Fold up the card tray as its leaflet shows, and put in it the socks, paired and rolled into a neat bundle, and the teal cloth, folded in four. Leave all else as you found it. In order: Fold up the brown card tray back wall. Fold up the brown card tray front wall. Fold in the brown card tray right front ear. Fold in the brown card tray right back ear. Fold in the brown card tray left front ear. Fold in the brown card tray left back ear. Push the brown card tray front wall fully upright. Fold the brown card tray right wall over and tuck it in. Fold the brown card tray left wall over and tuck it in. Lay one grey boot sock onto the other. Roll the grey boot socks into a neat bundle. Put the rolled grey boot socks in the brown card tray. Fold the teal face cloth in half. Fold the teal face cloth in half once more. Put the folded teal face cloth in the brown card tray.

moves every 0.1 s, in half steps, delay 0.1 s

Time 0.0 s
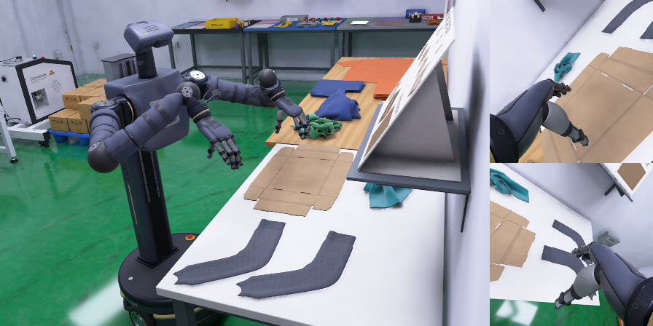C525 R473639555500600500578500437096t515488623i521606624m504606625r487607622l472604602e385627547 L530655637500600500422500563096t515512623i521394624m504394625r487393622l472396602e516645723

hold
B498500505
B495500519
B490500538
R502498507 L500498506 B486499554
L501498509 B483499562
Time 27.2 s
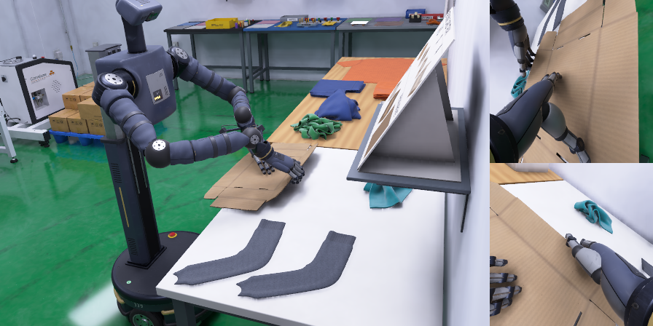C525 R522688608503598521599501484000t564595580i523581605m505584611r486578606l468569591e420639575 L500695654521597507474498597096t515537605i520360598m503350602r484362605l461377585e479649754

Ri500495498l501499500 Lr498499498
hold
R498496506i500494498 L504516506i497501500m503509509r500500499
R496496505l500499500 L504518506513496505500r501500501
R494496504 L502522505515496506500i497501500
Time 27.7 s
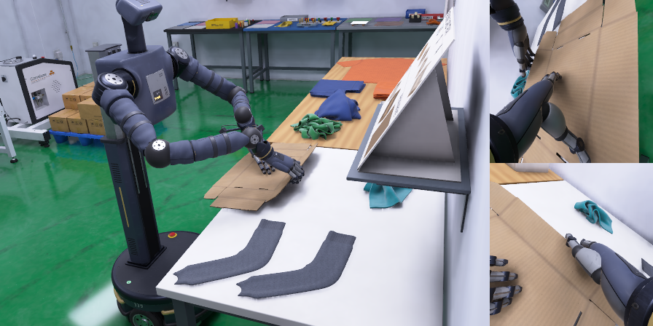C525 R522688608503598521599501484000t564595580i523581605m505584611r486578606l469569591e420639575 L500696654521597507474498597096t515537605i518361598m504350602r482361603l461377585e479649754

R495496502 L500524504516498508500i498501500
R493494502i501495498 L500526504516498508500
R494494500i501495498 L502528505517498506500i498501500m502510509
R496492500 L502528505519498507500
R498492499l500501500 L502528507i498502500
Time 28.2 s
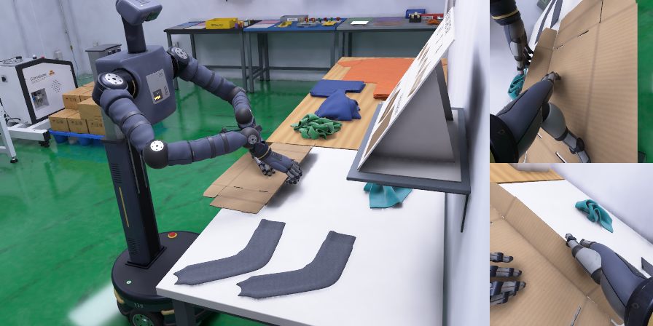C525 R520688608502598521599501484000t564595580i524580605m505584611r486578606l468568591e419640574 L500697654520598510474496597096t515537605i516361597m504349601r483361604l461377585e479649753

hold
L502526507517496506500r501501501
Lr502501500
Ri499496497 Li498501500
hold
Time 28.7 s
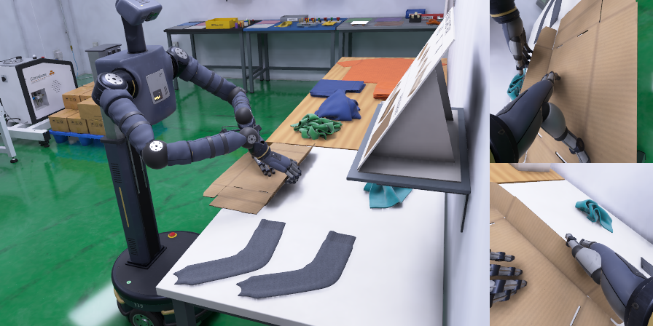C525 R519688608502598520599501484000t564595580i524580605m505584611r486578606l468569591e418640573 L500697654520598510474495596096t515537605i515362596m504349600r484361603l461377585e479649752

R500492500
R497490501
R495488502i500496497
R492488504
R490488503
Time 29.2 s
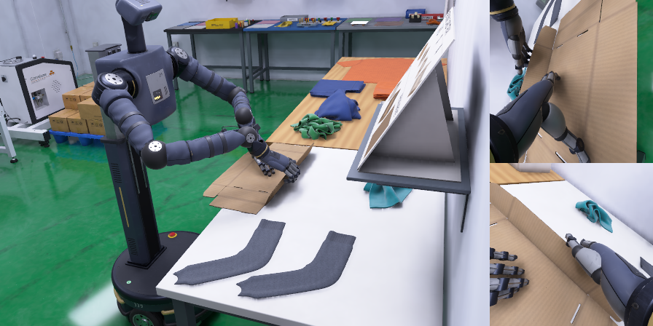C525 R518687609503598520599501484000t564595580i523581605m505584611r486578606l468569591e417639573 L500697654520598510474495596096t515537605i515362596m504349600r484361603l461377585e479649752

R490490505
R490490505
R489492507
R492494505
R494494504
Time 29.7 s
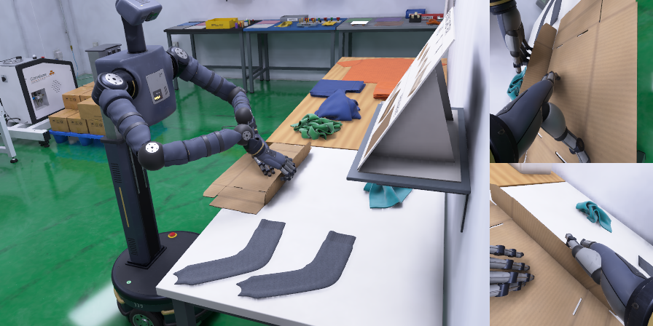C525 R515685610503598520599500484000t564595580i523581604m505584611r486578606l468569591e416640571 L500697654520598510474495596096t515537605i515362596m504349600r484361603l461377585e479649752

R497496501
hold
hold
R497498501i501495498
R495498502
R492498505i501494499
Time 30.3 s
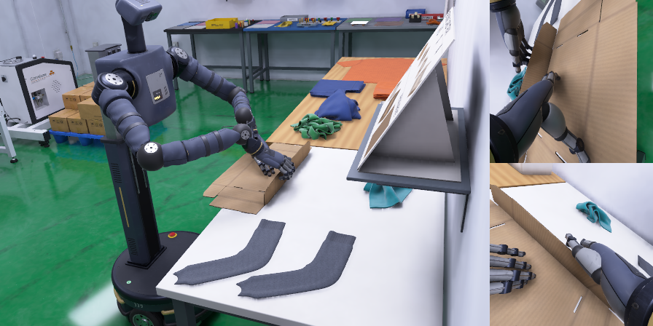C525 R514685611503598520599500484000t564595580i523581604m505584611r486578606l468569591e414640571 L500697654520598510474495596096t515537605i515362596m504349600r484361603l461377585e479649752

R489498507i500494499
R488500509
R488502509
R486504508
R486504508
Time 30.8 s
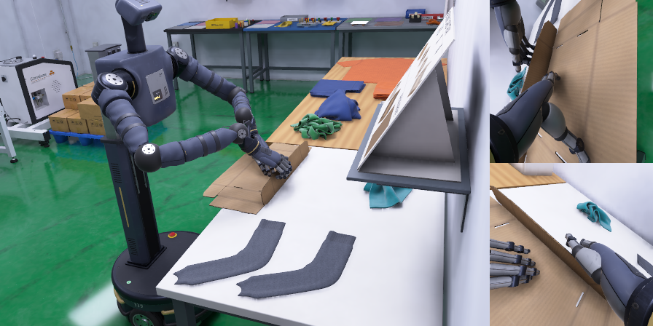C525 R511684612503598520599500484000t564595580i523581605m505584611r486578606l468569591e412641570 L500697654520597510474495596096t515537605i515362596m504349600r484361603l461377585e479649752

R488506509
R489506507
R489508507
R492508504
hold
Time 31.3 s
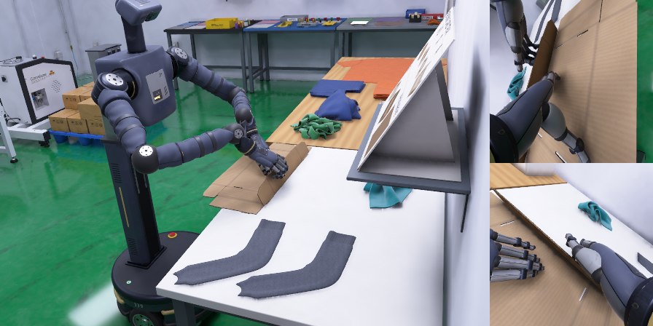C525 R508685614504598521599499484000t564595580i523580605m505584611r486578606l468569591e410641569 L500697654520597510474495596096t515537605i515362596m504349600r484361603l461377585e479649752

hold
R499504502
hold
Ri499495499
hold
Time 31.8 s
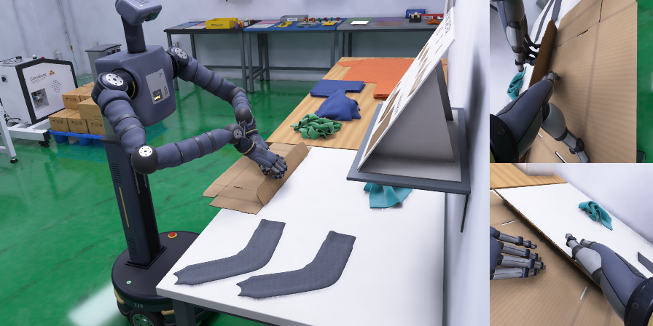C525 R507685614504598521599499484000t564595580i523580604m505584611r486578606l468569591e410641569 L500697654520597510474495596096t515537605i515362596m504349600r484361603l461377585e479649752

R505504498
R508502495
R514500492
R521500490i500497500
R524502487e515490501
R524502487i501499500
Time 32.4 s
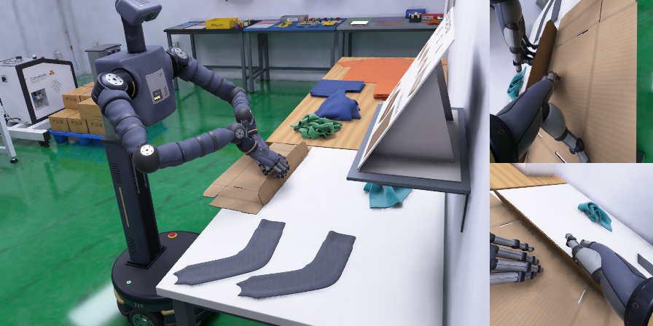C525 R511684613504598521599500484000t564595580i523577604m505584611r486578606l468569591e413640570 L500697654520597511474495596096t515537605i515362596m503349600r484361603l461377585e479649752

R524506487i501500500
R523508489
R521508490i500500501
R515506493i500500501
R510506495i500501501
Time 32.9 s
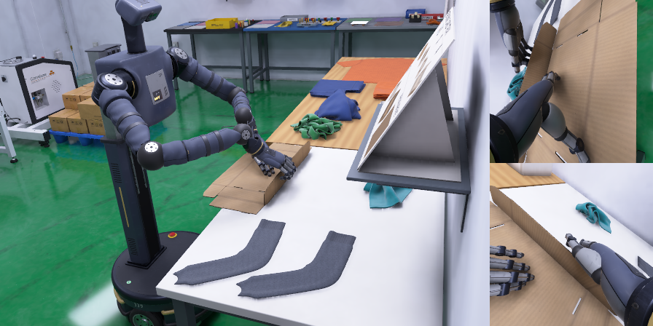C525 R515685610503598521599500485000t564595580i523579605m505584611r486578606l468569591e416639571 L500697654520597511474495596096t515537605i515362596m503349600r484361603l461377585e479650752

hold
hold
hold
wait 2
R505506498i500500499
hold
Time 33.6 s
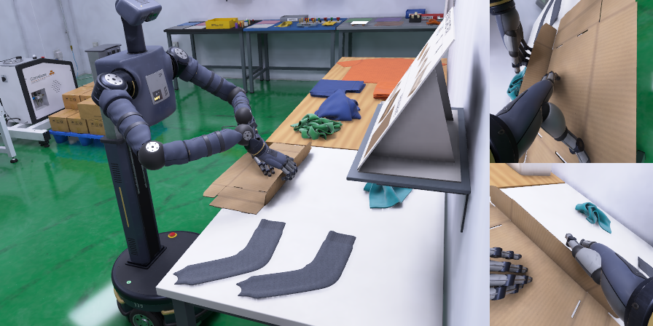C525 R516685610504598521599500485000t564595580i523580605m505584611r486578606l468569591e416639571 L500697654520597511474495596096t515537605i515362596m503349600r484361603l461377585e479650752

hold
hold
R510508495i499500500
R515510493
R518512492i500500501
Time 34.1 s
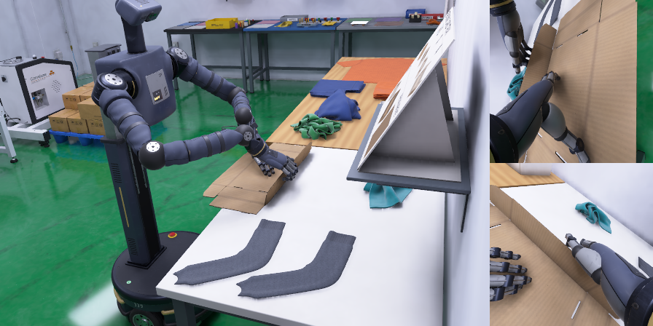C525 R517686609503598521599500485000t564595580i523581604m505584611r486578606l468569591e417639572 L500697654520597511474495596096t515537605i515362596m503348600r484361603l461377585e479650752

R518512492
R516512491
R516512491
R511510493
hold
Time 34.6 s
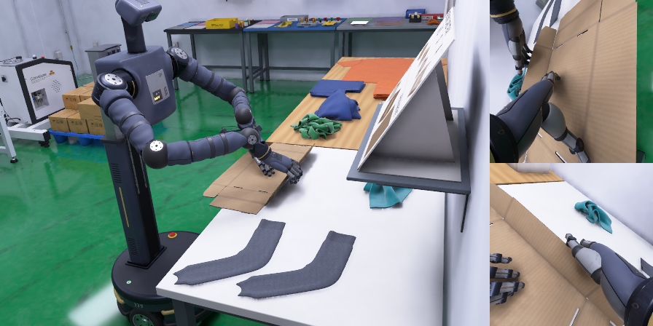C525 R520688608503598521599500485000t564595580i523581605m505584611r486578606l468569591e419640574 L500697654520597511474495596096t515537605i515362596m503348600r484361603l461377585e479650752

R503504499
hold
L502524507
L502514507511498504500
L502502507507500505500
L502488507501502503500r499501501
L501480509496506500500r499500501
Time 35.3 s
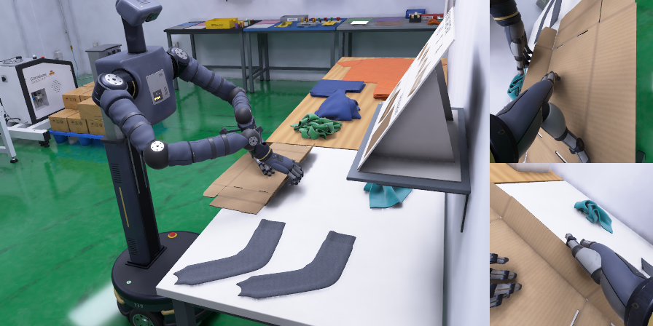C525 R521689607503598521599500485000t564595580i523581605m505584611r486578606l468569591e419640574 L500697654519598510474495597096t515537605i515363597m503350601r485361603l461377585e479649753

L504484508496512500500
L507490505499518502500
L509496505501522503500
L512498507501522503500
L516498510499522502500
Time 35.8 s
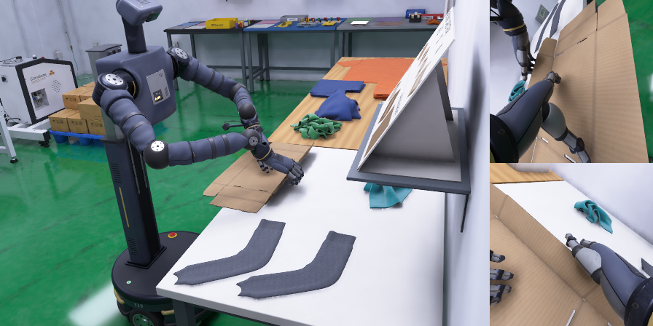C525 R521689607503598521599500485000t564595580i523581605m505584611r486578606l468569591e419640574 L502693656520598504489498599096t515537605i516364598m503358609r484361604l461377585e481645757

L515496512499522502500
L517498513501522503500
L517500511501522503500
L517500511499522502500e511478506
L517500513499522502500
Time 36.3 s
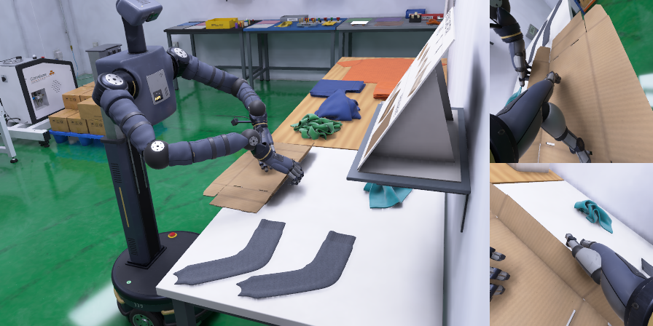C525 R521689607503598521599500485000t564595580i523581605m505584611r486578606l468569591e419640574 L505693659518598501508498600096t515537605i516364598m503358609r484361604l461377585e483641759

L515500512499522502500
L512500509501522503500
L511500506501522503500
L507502505501522503500
L503512503504520501500
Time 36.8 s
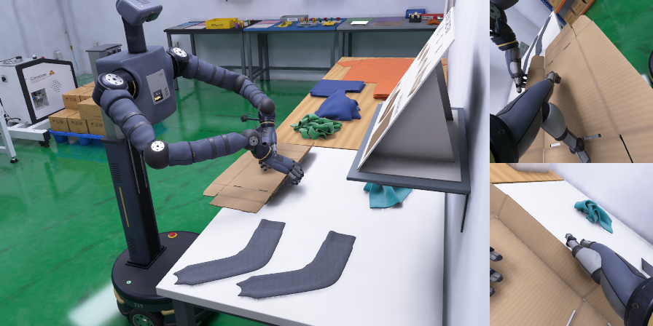C525 R521689607503598521599500485000t564595580i523581605m505584611r486578606l468569591e419640574 L509693661516599497531498595096t515537605i516364598m503358609r484361604l461377585e485637758

L502522501508518501500
L501528498509514499500
L498528499509510499500
L497526503
L495522502
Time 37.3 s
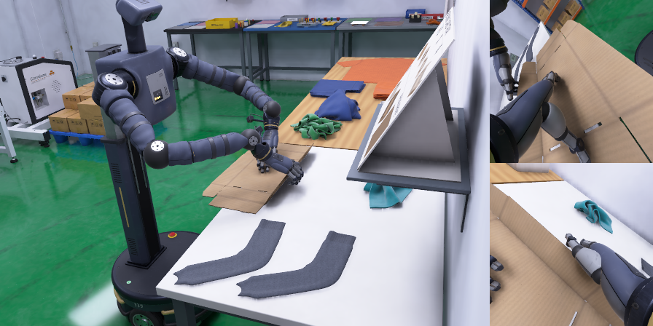C525 R521689607503598521599500485000t564595580i523581605m505584611r486578606l468569591e419640574 L510696661516599497543495590096t515537605i514363597m501353604r484361604l461377585e486638755

L495520502509502499500
hold
hold
R497498501
R495494502
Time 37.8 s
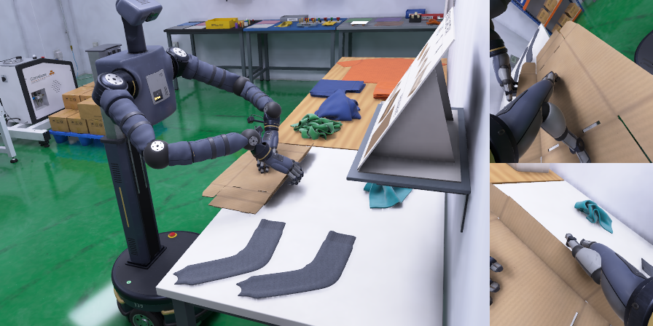C525 R521688608503598521599500485000t564595580i523581605m505584611r486578606l468569591e419640574 L510696661515599496543497590096t516537605i514363596m501352604r484361604l461377585e486638755

R488490504
R483490505
R483490506
R482492508
R479494510i500499499
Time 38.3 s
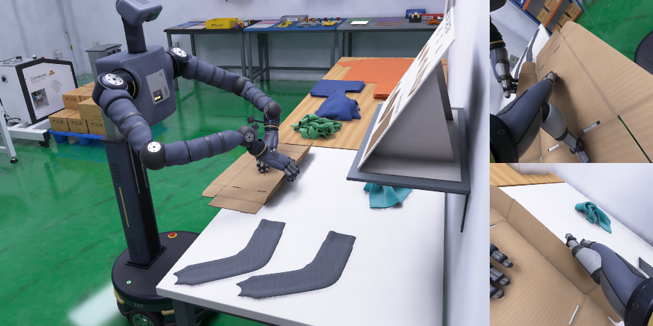C525 R517686609504598520599500485000t564595580i523581606m505584611r486578606l468569591e417640572 L510696661515599496543497590096t516537605i514363596m501352604r484361604l461377585e486638755

R479496510
R479498510i500498499
R479500510
R479504510i500497499
R479506511
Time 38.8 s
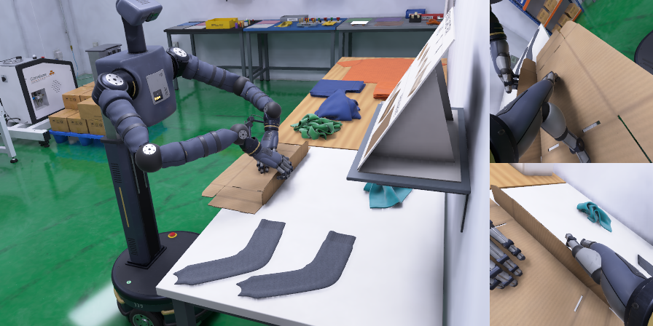C525 R512685612504598521599500484000t564595580i523582605m505584611r486578606l468569591e413640570 L510696661515599496543497590096t516537605i514363596m501352604r484361604l461377585e486638755

R479508511
R479510510i500496500
R479514510e488502493
R479518510
R479520510
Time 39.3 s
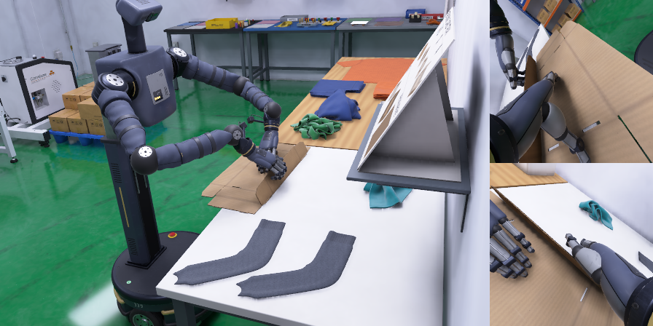C525 R506687615504598521599499484000t564595580i523582604m505584611r486578606l468569591e409642568 L510696661515599496543497590096t516537605i514363596m501352604r484361604l461377585e486638755

R479522510i501495500
R485520507
R490518505
R492516504
R494514504 L499518502
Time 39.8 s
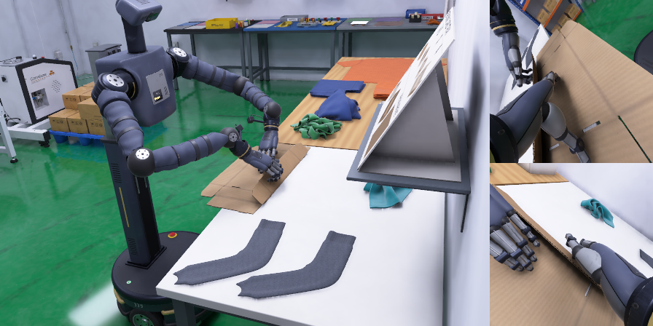C525 R503689616505598521599498484000t564595580i524580604m505585610r486578606l468569591e407643568 L510696661515599496543497590096t516537605i514363596m502352603r484361604l461377585e486638755

R494514504i500497501m501498501
hold
Rm501498502
R494516504
R494520504i499497500m500497501
R492524505
R489528507m500496501
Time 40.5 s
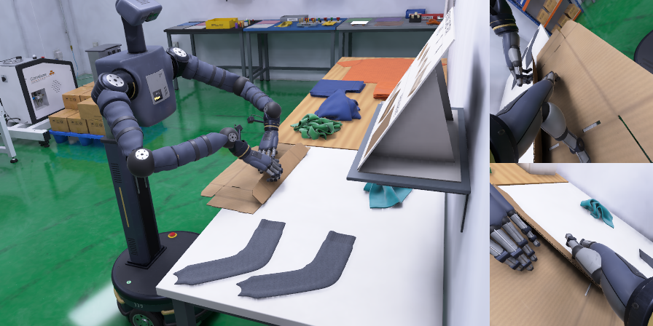C525 R503689616506598520599498484000t564595580i524580605m505586611r486578606l468569591e407643568 L510696661515599496544497590096t516537605i514363597m502352603r484361604l461377585e486638755

R487532506
R486534508m501496502
R484534509r501500501
R484536509
Ri500497501m501495503
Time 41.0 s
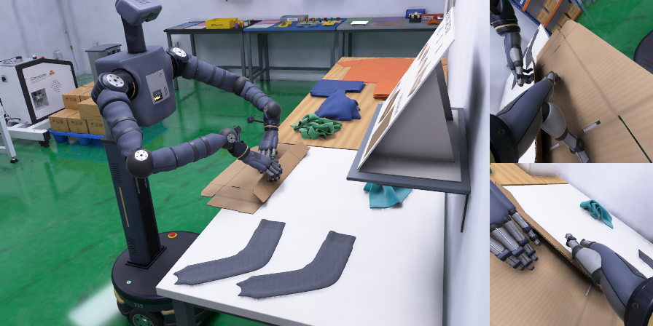C525 R503689616507598520599496484000t564595580i523581604m504586610r486579605l468569591e406644568 L510696661515599496544497590096t516537605i515363597m502352603r484361604l461377585e486638755

Rm501494503
hold
Ri499496501
R486534508m501493503
R489528507
R494522504
R499516504m501492502
